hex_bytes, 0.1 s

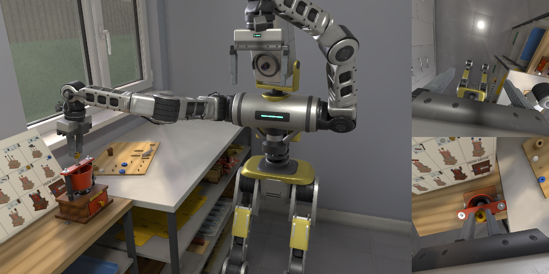R -450 399 1025, -16 99 6, 36 0 93, 24. L 125 139 808, 0 100 0, -93 0 36, 110. Base. Camera 624, -1 33 94, 100 3 0

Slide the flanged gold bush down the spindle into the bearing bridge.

7FE80080F800800800DFC800800800800800800000800800800
